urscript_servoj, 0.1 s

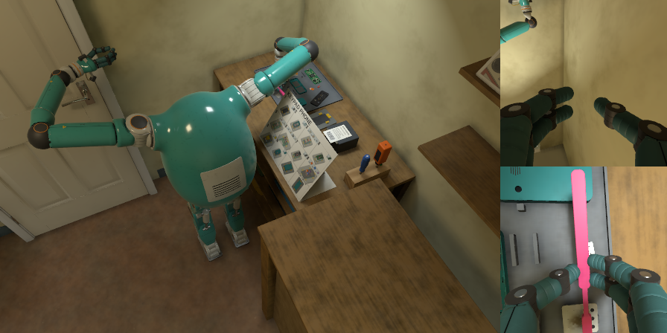R joints 46 101 -65 92 114 -76 -90, 287 -535 864, -28 18 -95, 7 98 16, 7, tips 0 -12 145, 12 12 146, -12 12 146. L joints 110 108 -95 114 19 43 -2, 438 212 1281, 35 -94 -1, 94 35 -1, 22, tips 0 20 146, 12 -19 147, -12 -19 147. Torso joints 475. Base. Camera -1017 249 2275, 53 -24 -82, -45 -89 -3
servoj([0.8066, 1.7710, -1.1327, 1.6001, 1.9898, -1.3317, -1.5709]) # right
rq_move(242) # right
set_thumb([0.000, -0.012, 0.145]) # right
set_index([0.012, 0.012, 0.146]) # right
set_middle([-0.012, 0.012, 0.146]) # right
servoj([1.9223, 1.8837, -1.6525, 1.9927, 0.3297, 0.7451, -0.0373]) # left
rq_move(210) # left
set_thumb([0.000, 0.020, 0.146]) # left
set_index([0.012, -0.019, 0.147]) # left
set_middle([-0.012, -0.019, 0.147]) # left
set_torso([0.475])
set_base([0.000, 0.000, 0.0000])

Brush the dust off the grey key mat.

servoj([0.7985, 1.7652, -1.1354, 1.5708, 1.9927, -1.3333, -1.5986]) # right
rq_move(255) # right
set_thumb([0.000, 0.011, 0.133]) # right
set_index([0.012, -0.010, 0.134]) # right
set_middle([-0.012, -0.009, 0.136]) # right
servoj([1.9226, 1.8832, -1.6520, 1.9931, 0.3293, 0.7443, -0.0366]) # left
set_base([0.000, 0.000, -0.0001])
